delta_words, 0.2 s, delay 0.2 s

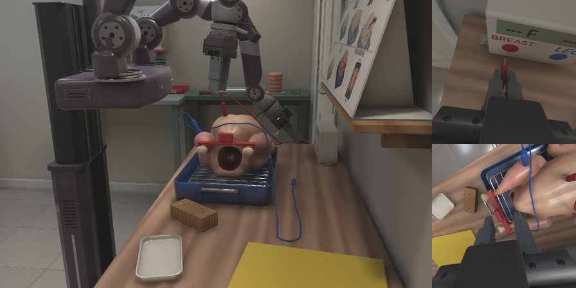R 1 142 1036, -14 99 -6, 40 11 91, 34. L 284 382 1392, 67 74 -10, -15 0 -99, 10. Base. Camera 1283, -1 27 96, 100 2 0

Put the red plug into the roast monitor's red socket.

R right 0 L right 2 up 1 near 7 tipaway 0 close 10 B500500500
